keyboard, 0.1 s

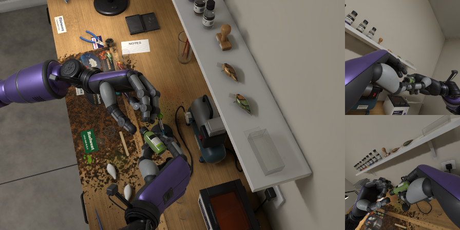R -47 1047 521, -32 42 85, 93 -1 36, 0, tips 27 77 216, 41 92 218, 11 90 218, -18 75 98, -39 73 89. L -88 1013 577, 43 11 -90, -78 55 -31, 36, tips 27 -51 218, 42 -113 220, 11 -113 220, -17 -70 116, -37 -69 104. Camera 1366, 1 86 51, 100 -1 0

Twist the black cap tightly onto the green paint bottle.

L> a1 f2 s1 k2 q2 l1 x1
